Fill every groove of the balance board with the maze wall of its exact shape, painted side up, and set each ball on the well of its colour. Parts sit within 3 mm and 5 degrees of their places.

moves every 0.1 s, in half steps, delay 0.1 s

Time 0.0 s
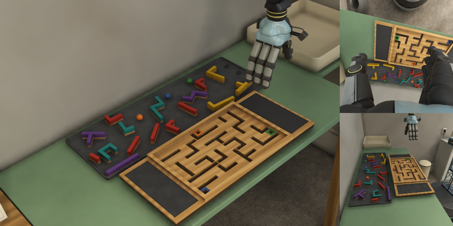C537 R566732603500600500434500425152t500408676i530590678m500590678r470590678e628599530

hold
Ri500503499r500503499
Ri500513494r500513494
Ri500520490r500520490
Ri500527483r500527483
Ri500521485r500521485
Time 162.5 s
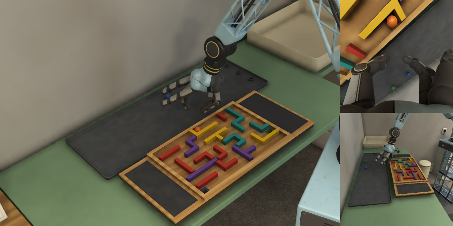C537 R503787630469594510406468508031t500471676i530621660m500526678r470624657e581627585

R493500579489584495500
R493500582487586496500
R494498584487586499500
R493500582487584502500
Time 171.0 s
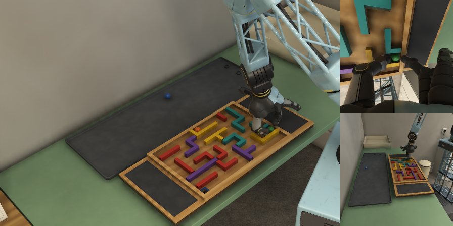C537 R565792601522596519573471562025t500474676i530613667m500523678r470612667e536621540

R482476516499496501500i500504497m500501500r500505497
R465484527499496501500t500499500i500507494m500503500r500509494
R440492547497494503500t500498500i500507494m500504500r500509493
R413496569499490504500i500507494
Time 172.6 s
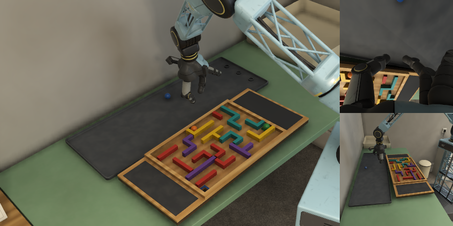C537 R501787650509599512554485583032t500471676i530623658m500527678r470624658e525644559

R406504573496488504500
R416510566497488506500
R437520553497492506500
R457528536499496504500
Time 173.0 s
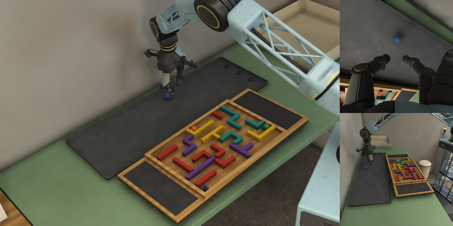C537 R482788666506599508547490588032t500471676i530623658m500527678r470625657e522660570

R478528517500498503500
R492520506
R500508503
hold
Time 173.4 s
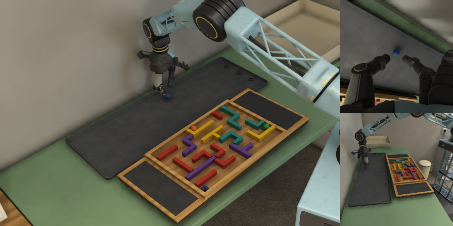C537 R476793670505600507545491589032t500471676i530623658m500527678r470625657e521670575

hold
hold
hold
R500512500
R500524503
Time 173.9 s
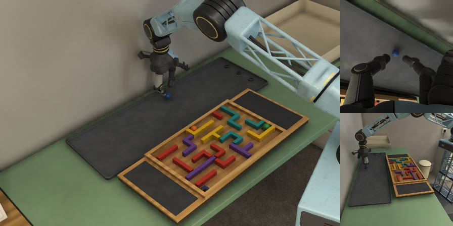C537 R476793671504600508545491589032t500471676i530623658m500527678r470625657e521670575

R500532503
R500530503t500501500m500498500
R500524500t500505500m500495500
R500516500m500495500
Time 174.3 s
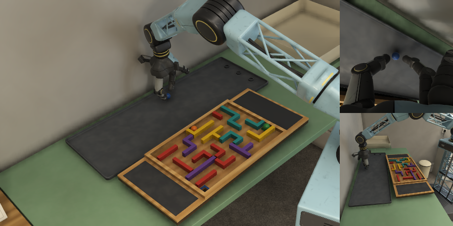C537 R476799671504600508545491589032t500471676i530623658m500526678r470625657e521674577

Rt500505500m500495500
R499500499t500505500m500495500
Rt500505500m500495500
Rt500501500m500498499
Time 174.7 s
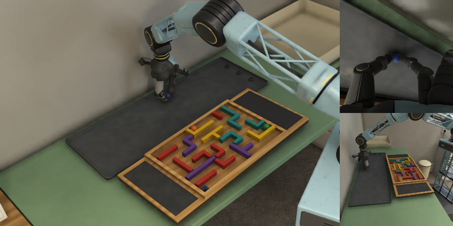C537 R476801671504600508545491589021t500477676i530623658m500521678r470625657e521675577

Rt500502499i500499501m500495498r500495504
Ri500497503r500493506
R501498499500498500500t500504499i500496504m500493498r500493506
R504486487500492500500i500496504r500492506
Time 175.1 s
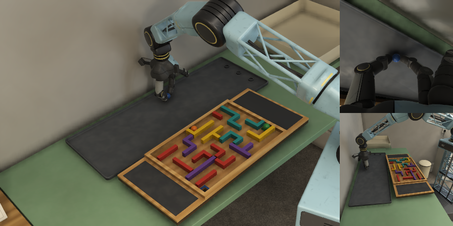C537 R476801671504600508545491589020t500477676i530622659m500520678r470621660e521675577

R508470472500484500500
R511448446503470500500i500498502r500495504e504418456
R516434426504458499500i500497502r500497502e509394439
R520440405504448499500
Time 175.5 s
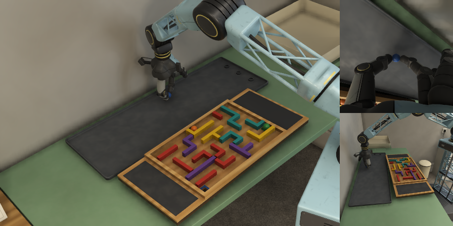C537 R477796666503600509534491593019t500477676i530618663m500520678r470613666e521665573

R525458394504440499500
R528480382504432499500i500497502r500499501
R529490375504428499500
R531498371503426500500i500496502
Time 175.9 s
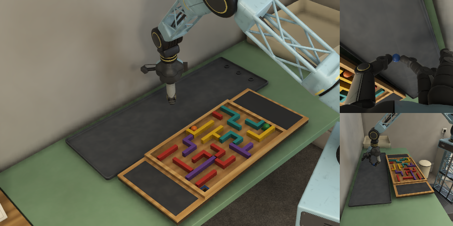C537 R482786644498599514493486599019t500477676i530614665m500520678r470611667e528642560

R529500372503426500500
R531500374504428501500
R529498372503428503500
R531500374501426504500
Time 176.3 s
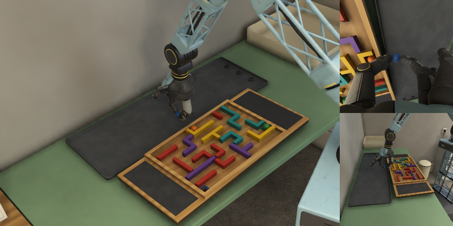C537 R487786618490598515444482581019t500477676i530610668m500520678r470611668e539626553

R531500377500426503500
R531500374500428503500
R529500372499428504500
R529500375497426506500
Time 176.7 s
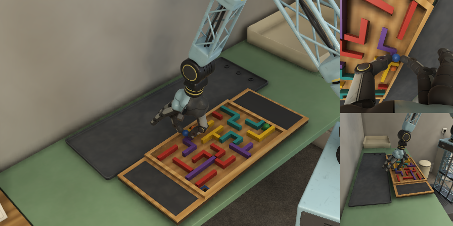C537 R493786591481598510411479540019t500477676i530610668m500520678r470610668e551616553

R529500378497426506500
R528500377497428506500
R527502375497428506500
R527502381496428504500
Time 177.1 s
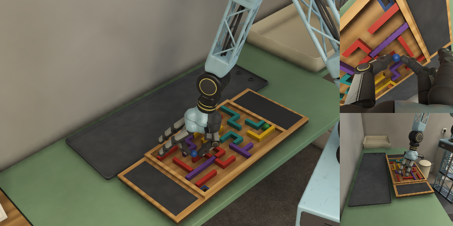C537 R499786564475597499404475489019t500477676i530610668m500520678r470610668e561613556

R525500388496432504500
R521500406494444503500
R515502430494458503500
R507506459496474501500
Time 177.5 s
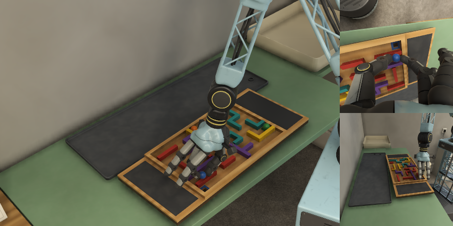C537 R505786541476596486420472446019t500477676i530610668m500520678r470610668e565613559

R504510482
R500510494497498500500
hold
R500500503499500499500
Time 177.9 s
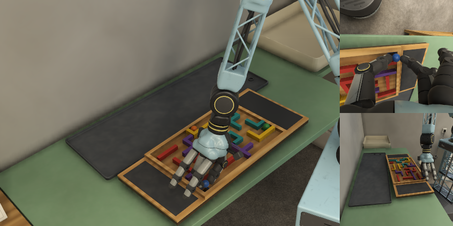C537 R506787535477596481428471437019t500477676i530610668m500520678r470610668e565615562

hold
Rm500495499
hold
hold
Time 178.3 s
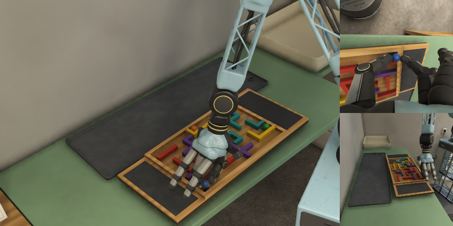C537 R506787535478596481428471438019t500477676i530610668m500520678r470610668e565615562

hold
R499502504
R499504507
R499504510
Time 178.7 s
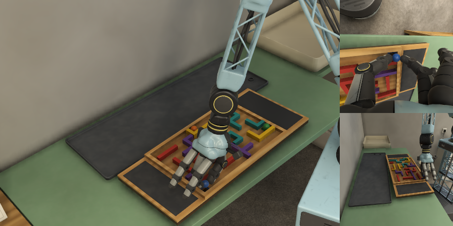C537 R506787535478596481428471438019t500477676i530610668m500520679r470610668e565615563

R499504510
R499508507
R500512503
R500514500
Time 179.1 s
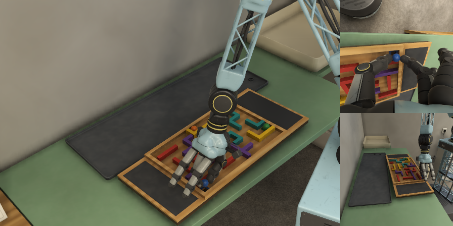C537 R506789537478596481428471438019t500477676i530610668m500520679r470610668e565616564

R500514500
R500512500
R500508500t500503499m500496499
Rt500501500m500499500
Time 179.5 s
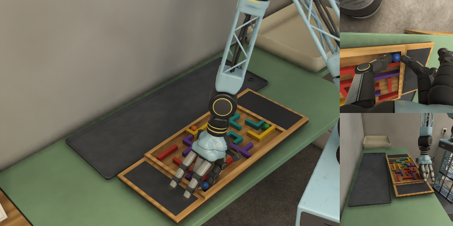C537 R506792537478596481428471438019t500477676i530610668m500520679r470610668e562618565

Rt500499500m500501500
hold
Rt500498500
Rt500498500m500501499
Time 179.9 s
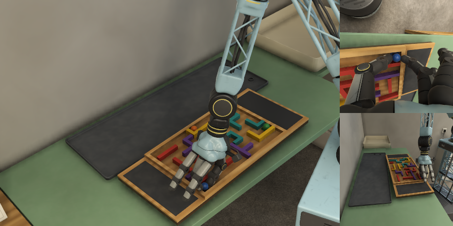C537 R506792537478596481428471438021t500477676i530610668m500522679r470610668e562618565

Rt500496500m500503499
Rt500495500m500503500
Rt500495500
Rt500495500
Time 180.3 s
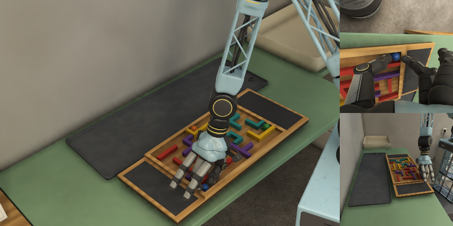C537 R506792537478596481428471438025t500475676i530610668m500524678r470610668e562618565

Rt500496501
Rt500496501
hold
hold
Rt500497502
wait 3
Rt500496501
hold
hold
R500488500
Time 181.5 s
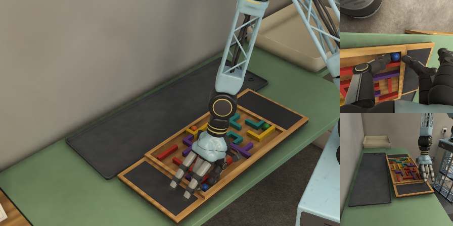C537 R506792537478596481427471438028t500473676i530610668m500525679r470610668e562618565

R501468501
R500436506t500501500i500504497r500504497
R503412514501500499500t500501499i500509494m500501499r500509493e584448473
R506402537506500494500t500498499i500511492m500505499r500511492e590442459
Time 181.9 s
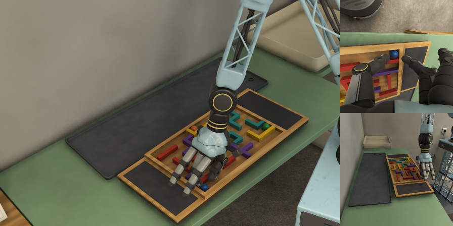C537 R506785537478596481427471438031t500470677i530611667m500525679r470611668e569614563

R511406561508500491500t500494499m500508499r500509493e583448455
R517432592511500486500i500506495m500507500r500506495e556466465
R521462610512500481500
R518486602511500483500i500503498r500502498
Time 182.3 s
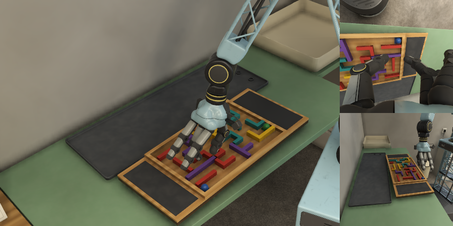C537 R508767549483598487426479436041t500467676i530622659m500531678r470623659e584604555

R514496580510500487500t500499500
R511500547508500491500
R503500523
hold
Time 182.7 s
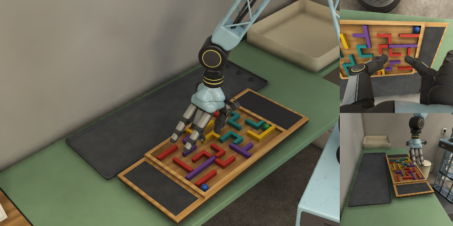C537 R512765566493599493424490435044t500465676i530625657m500532678r470624657e585604555

hold
hold
R500500500
hold
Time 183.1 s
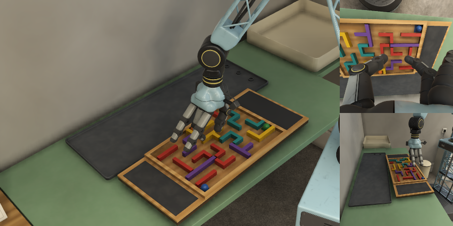C537 R512765567493600494424491435044t500465676i530625657m500532678r470625657e584604554

hold
hold
hold
hold
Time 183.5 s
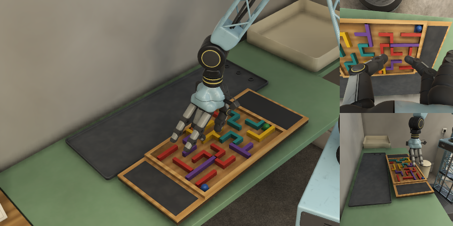C537 R512765567493600494424491435044t500465676i530625657m500532678r470625657e584604554

hold
hold
hold
hold
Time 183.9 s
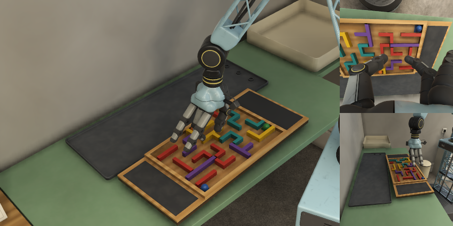C537 R512765567493600494424491435044t500465676i530625657m500532678r470625657e584604554

done
